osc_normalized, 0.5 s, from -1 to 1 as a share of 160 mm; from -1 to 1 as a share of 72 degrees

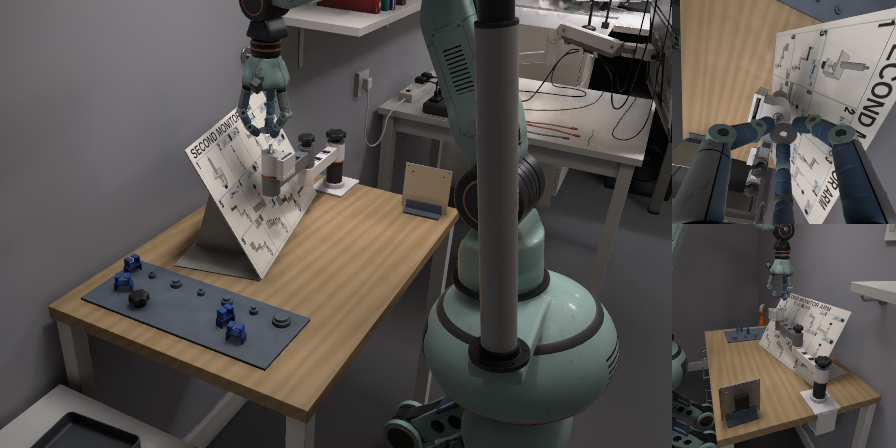R 455 -59 1055, 0 0 -100, 99 -17 0, 25, tips 0 -20 146, 17 10 146, -19 10 146. Base. Camera -214 1012 1529, 37 -79 -48, -89 -45 5

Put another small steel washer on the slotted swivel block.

[-0.025, -0.040, -0.137, 0.000, 0.000, 0.000, 0.86, 0.000, 0.006, -0.003, 0.000, 0.000, 0.000, 0.003, 0.009, 0.000, 0.000, 0.000, 0.000]
